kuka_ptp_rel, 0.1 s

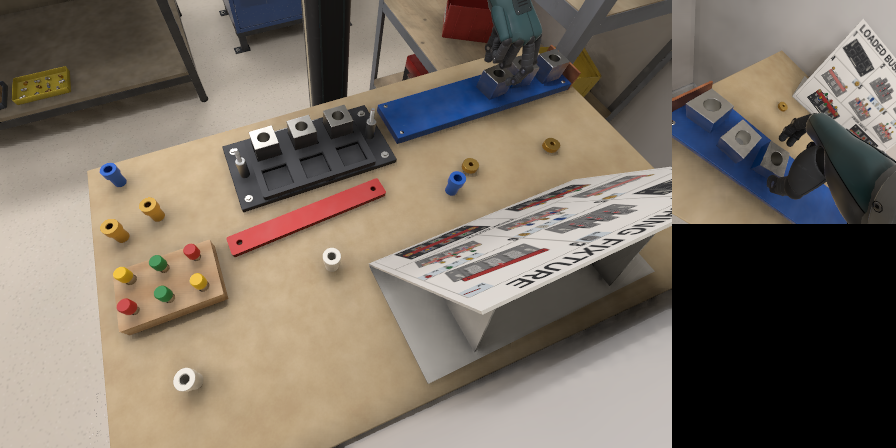R joints 92 8 -105 103 50 -77 98, 498 141 926, 1 0 -100, 99 11 1, 54, tips 15 12 124, 24 81 125, 6 81 125, -10 40 66, -21 39 60. Torso joints 696. Base. Camera 920 -376 1386, -43 17 -89, 37 93 0

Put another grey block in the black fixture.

PTP_REL {A1 -0.55, A2 -0.08, A3 -0.33, A4 -0.25, A5 -0.62, A6 0.23, A7 0.17}
GRIP(53.6)
